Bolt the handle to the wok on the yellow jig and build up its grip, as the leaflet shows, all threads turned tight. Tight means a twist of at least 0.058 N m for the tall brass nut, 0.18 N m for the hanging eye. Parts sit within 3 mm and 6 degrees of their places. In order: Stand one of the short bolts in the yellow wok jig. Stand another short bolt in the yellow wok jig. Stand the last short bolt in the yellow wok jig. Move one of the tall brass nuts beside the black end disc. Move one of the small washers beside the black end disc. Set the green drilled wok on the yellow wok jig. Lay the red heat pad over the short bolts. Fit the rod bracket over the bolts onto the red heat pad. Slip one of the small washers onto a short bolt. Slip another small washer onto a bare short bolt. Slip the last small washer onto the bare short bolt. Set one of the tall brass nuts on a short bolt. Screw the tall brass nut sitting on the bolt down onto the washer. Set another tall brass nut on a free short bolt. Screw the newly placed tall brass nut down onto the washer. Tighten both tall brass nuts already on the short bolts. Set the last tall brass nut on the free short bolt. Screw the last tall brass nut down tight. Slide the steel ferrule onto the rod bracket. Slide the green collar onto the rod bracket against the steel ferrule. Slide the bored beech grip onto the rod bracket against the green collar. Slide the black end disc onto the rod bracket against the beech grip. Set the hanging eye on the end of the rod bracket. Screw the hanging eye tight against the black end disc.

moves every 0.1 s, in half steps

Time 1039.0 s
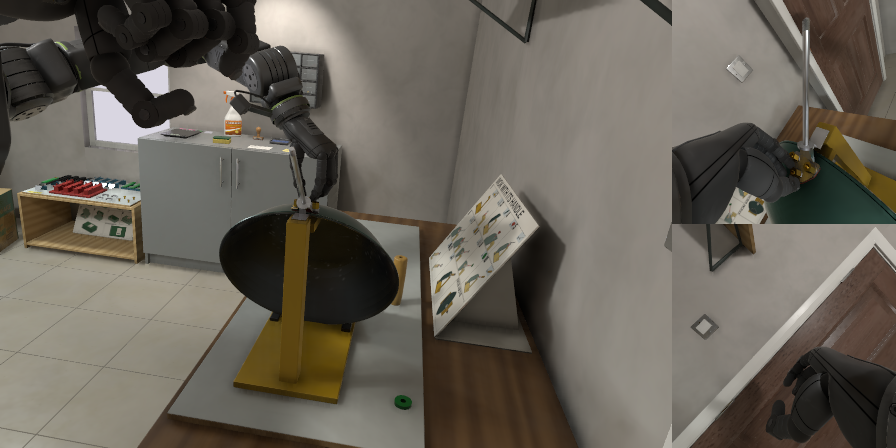C519 R483510320563577491576436489011t514523591i514556592m505536562r492534555l483533550e384526285 L492557444500600500414500552009t513473605i518450606m504453604r489457602l477455592e421504512

L496498498501432502500t500501500m500497501r500495500l500495500
L495504496500408500500t500499500i500499500m500497501r500492500l500494500
L496506498500396500500l500494500e532464443
L497508499499392498500l500495500
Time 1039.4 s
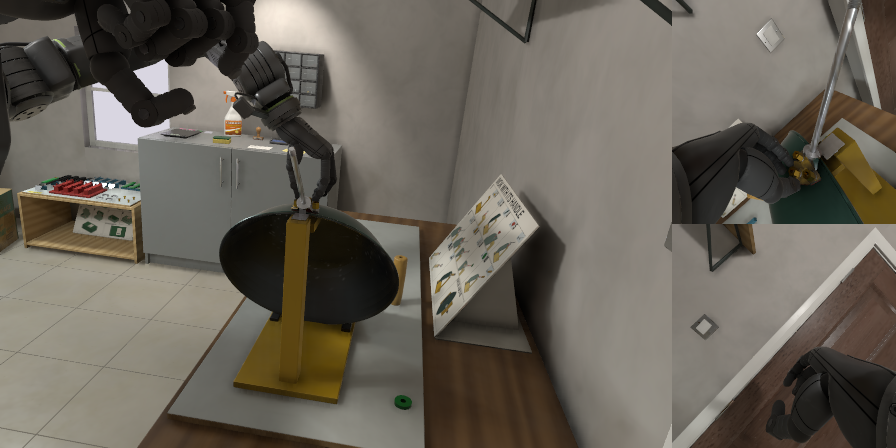C519 R483510320563577491576436489011t514523591i514556592m505536562r492534555l483533550e384526285 L491558444499600500400499507013t513474605i518447606m504449605r489449602l477448592e424499506

L498504501502394499500
L498502501502424499500l500499500
L496500501502458499500
L496500501
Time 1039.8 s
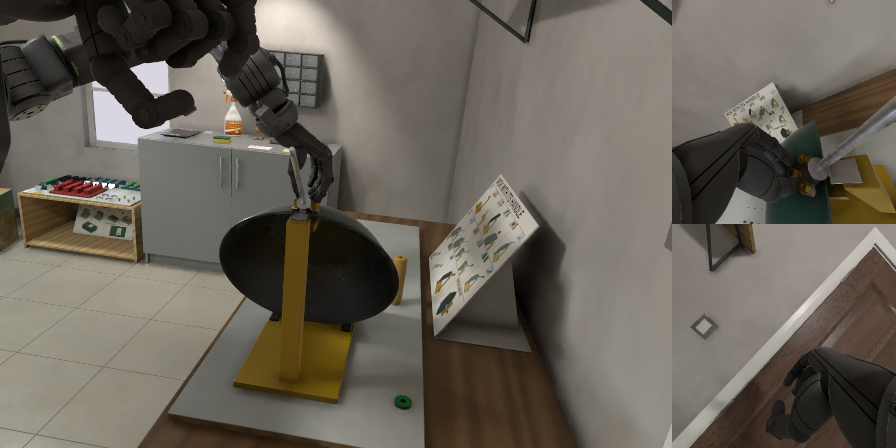C519 R483510320563577491576436489011t514523591i514556592m505536562r492534555l483533550e384526285 L491558444500600500408500460012t511473605i518448606m504449605r489448602l477446592e429496497

hold
Lt502501500
hold
Lt502502500
hold
L499502498
hold
Lt502503500
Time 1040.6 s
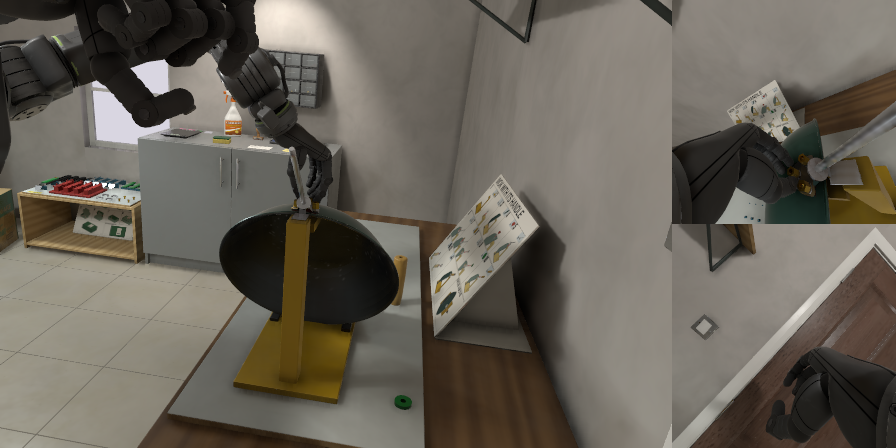C519 R483510320563577491576436489011t514523591i514556592m505536562r492534555l483533550e384526285 L491558444500600500409500459011t512472604i518448606m504449605r489448602l477446592e429496497

L497500499
Lt503503501
hold
Lt503504501
Lt501498501i500507499m500505500r500504500l500505500
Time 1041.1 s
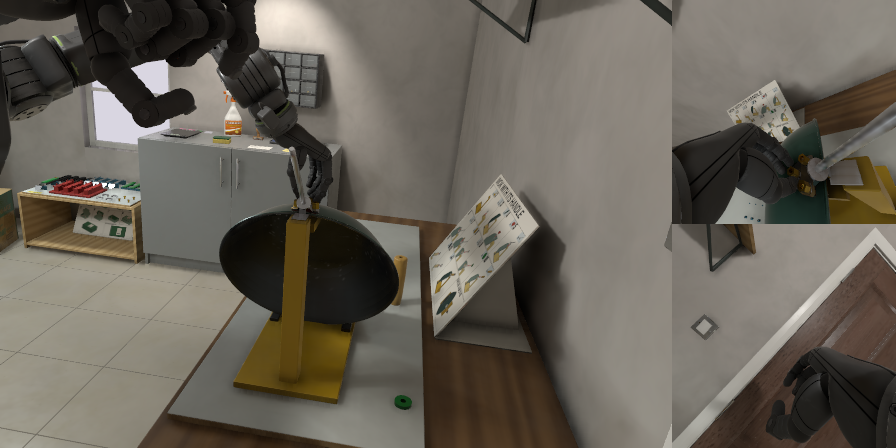C519 R483510320563577491576436489011t514523591i514556592m505536562r492534555l483533550e384526285 L491559444500600500409500459011t512472604i518448606m504449605r489448602l477446592e429496497

L497500499500502500500t501497500
L497502499500504500500t501497501i500507500m500505500r500504500l500505500
Lt501501500i499500500m500505500r500504500l501506500e501496497
L496502501500516500500m500505500r500504500l501505500
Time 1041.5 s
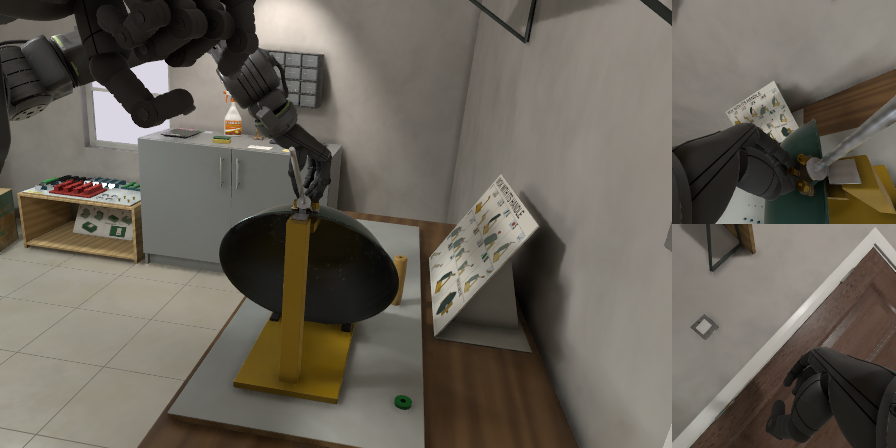C519 R483510320563577491576436489011t514523591i514556592m505536562r492534555l483533550e384526285 L491559443500600500408500460005t512471605i518452607m504454605r489452602l476452592e429496497

L497500499500540500500t501496499i499505498m500500499r500507500l500506500
L498500501500562500500t501493498i500508498m500499499
L498498501500574500500
L499498503499578498500r500502500e473522547
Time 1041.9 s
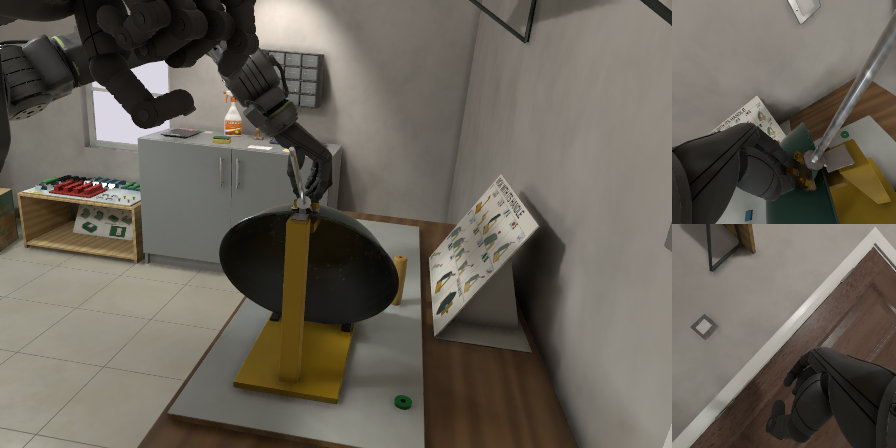C519 R483510320563577491576436489011t514523591i514556592m505536562r492534555l483533550e384526285 L491559443499600500401499488004t512470604i518452606m504455604r489459602l476458592e426498503

L498500501499580498500
L498500501499580498500
L498498501499580498500
L500498500499566498500
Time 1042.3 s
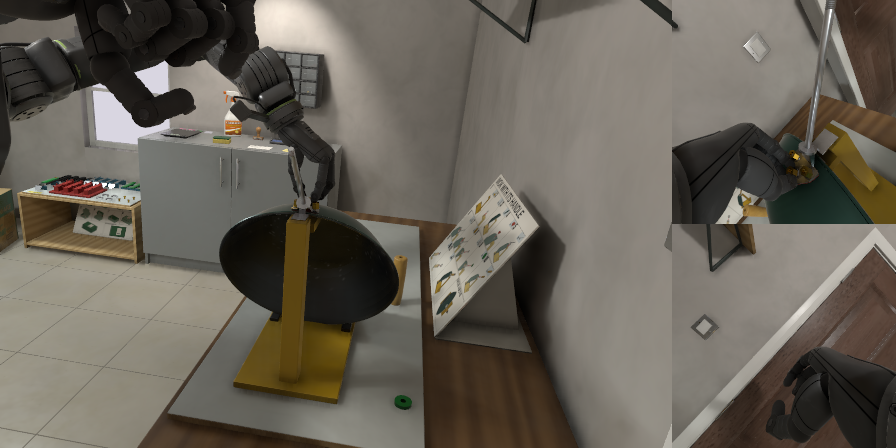C519 R483510320563577491576436489011t514523591i514556592m505536562r492534555l483533550e384526285 L491559443500600500404499529003t511470604i518452606m504455604r489460602l476458592e422502510

L500498500499542498500
hold
Lt501495499i499506498
Lt501496499i500505498
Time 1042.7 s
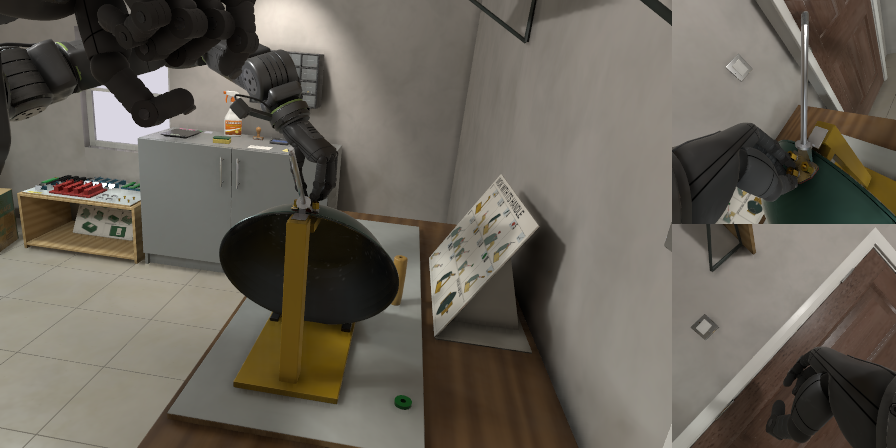C519 R483510320563577491576436489011t514523591i514556592m505536562r492534555l483533550e384526285 L492559443500600500414500551004t511470604i518453606m504455604r489460602l476458592e422504511

hold
Lt501496499i500503499
Lt500499500i499501500
L496498501t500501500i499499500r500499500l500499500
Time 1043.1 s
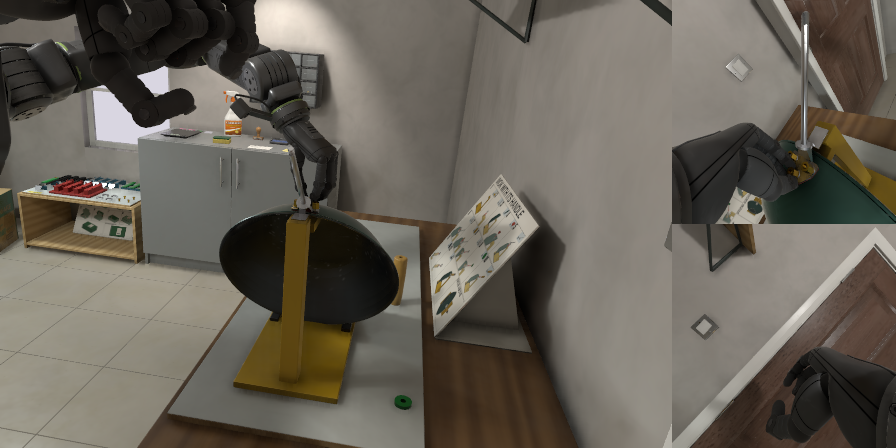C519 R483510320563577491576436489011t514523591i514556592m505536562r492534555l483533550e384526285 L492559443500600500414500551004t511471604i518453606m504455604r489460602l476458592e422504511

L497494502t500501500i500498500m500498500r500498500l500498500
L498492504t500502500i500498500m500497500r500497500l500497500
L498488504501496502500t500503500i500497500m500496500r500497500l500497500
L497488502501488502500i500497500m500497500r500497500l500497500
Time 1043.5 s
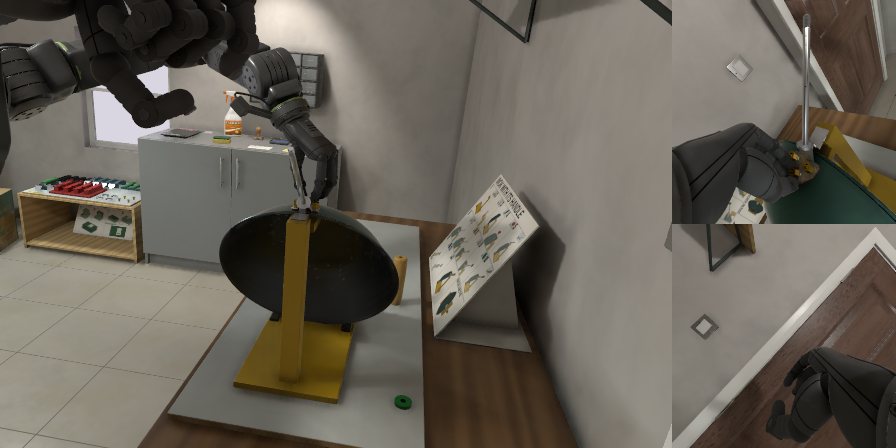C519 R483510320563577491576436489011t514523591i514556592m505536562r492534555l483533550e384526285 L492558444500600500414500551009t511473605i518450606m504453604r489457602l476455592e421504512

L497492499500464500500t500501500i500497500e504476485
L496498498500436500500i500497500m500498501r500495500l500496500e511468473
L496502498500412500500t501499500i500499500m500498501r500492500l501494500
L496506498500400500500m500498501l501494500
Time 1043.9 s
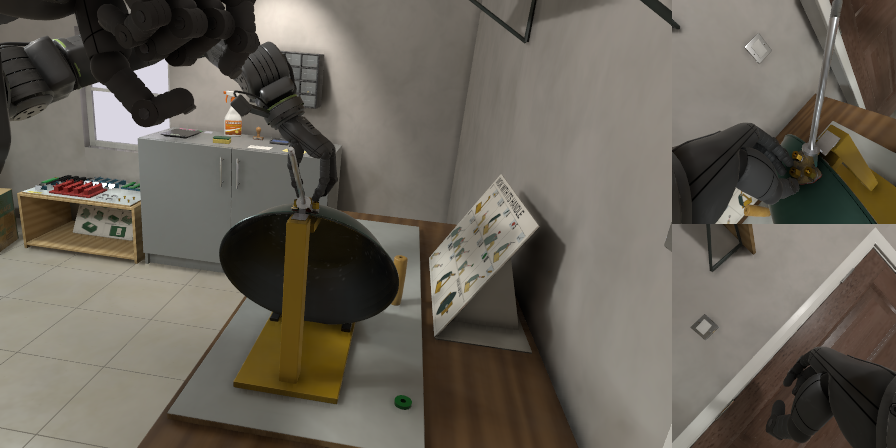C519 R483510320563577491576436489011t514523591i514556592m505536562r492534555l483533550e384526285 L491557444499600500404499529013t511474605i518447606m504450605r489453602l476452592e423500508

L497508499502394499500t501499500i500501499l500495500e537468432
L497506499501398497500m500499500e538470427
L498502501501426497500
L496500501502460499500
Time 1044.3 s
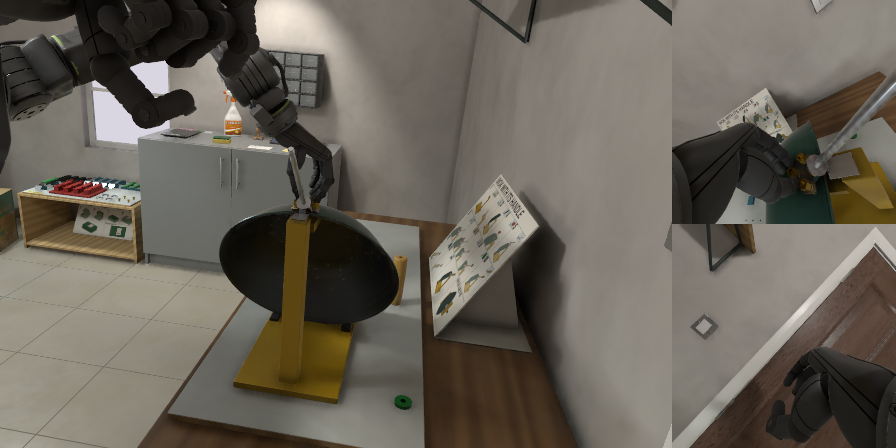C519 R483510320563577491576436489011t514523591i514556592m505536562r492534555l483533550e384526285 L491558443500600499406500466012t512473604i518448605m504449605r489448602l477446592e428495498

hold
Lt502501500
hold
L498500501500500500500
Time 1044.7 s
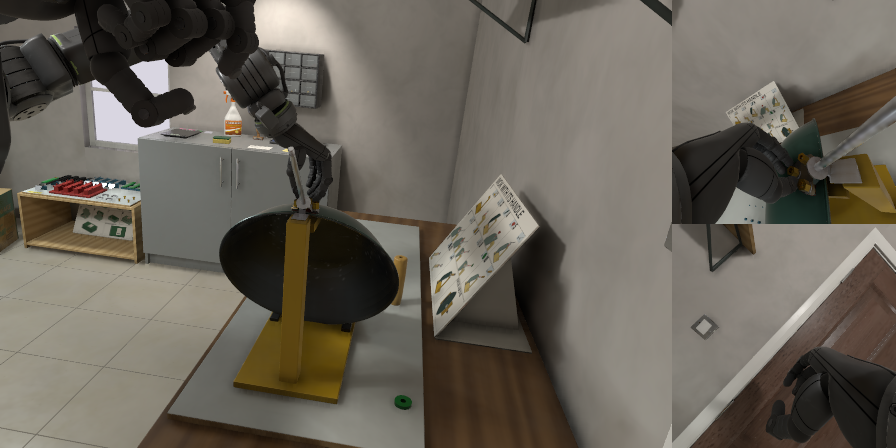C519 R483510320563577491576436489011t514523591i514556592m505536562r492534555l483533550e384526285 L491558444500600500408500460011t512472604i518448605m504448605r489448602l477446592e429494496

Lt501497500i500504500m500505500r500505500l500506500
L497500499
Lt501497500i500504500m500505500r500505500l501506500
Lt500502500i500499500m500505500r500505500l501506500
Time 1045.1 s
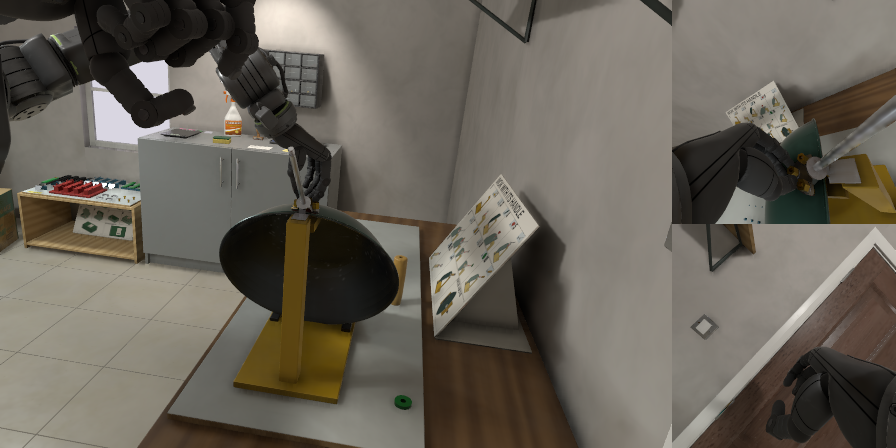C519 R483510320563577491576436489011t514523591i514556592m505536562r492534555l483533550e384526285 L491559444500600500408500460006t512470604i518450606m504453605r489452602l477452592e429495496

L497500499500514500500m500505500r500505500
L498502501500538500500t501497499i500503499m500500499r500505500
L498500501500562500500t501494499i500505499m500499499
L497500502499574498500t501496499i500504499e474522551
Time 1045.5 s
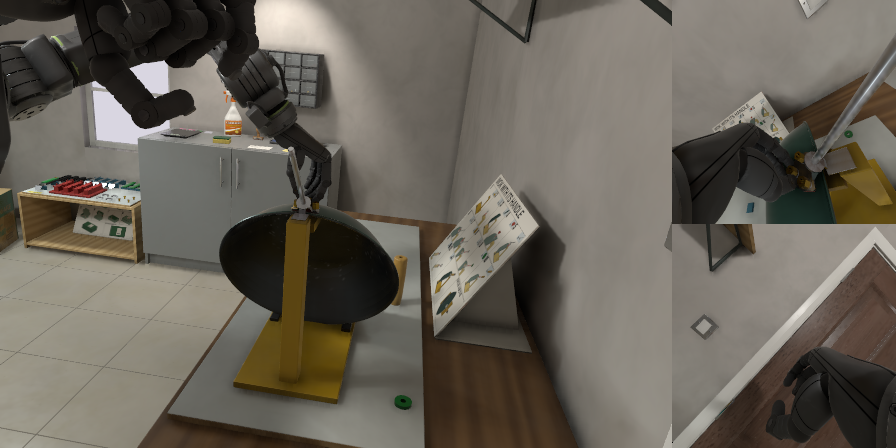C519 R483510320563577491576436489011t514523591i514556592m505536562r492534555l483533550e384526285 L491559443499600501402499483004t512470604i518450606m504455605r489458602l477456592e427496500

L499498503499580498500
L498498501499580498500
L500498500500580500500i500504499
L498498501500580500500
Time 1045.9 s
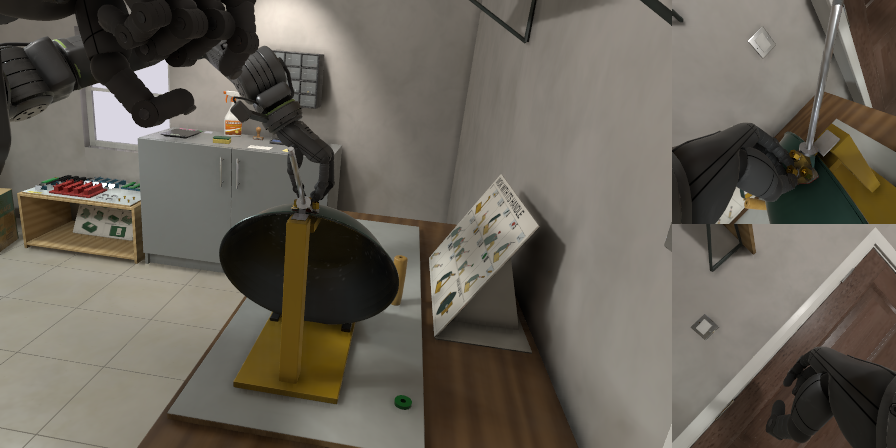C519 R483510320563577491576436489011t514523591i514556592m505536562r492534555l483533550e384526285 L491559443500600501403499523004t512469604i518450605m503455605r489458602l477456592e423500508

L500498500499566498500t500498500e492520520
L499498498499542498500t500496499
hold
Lt500495498
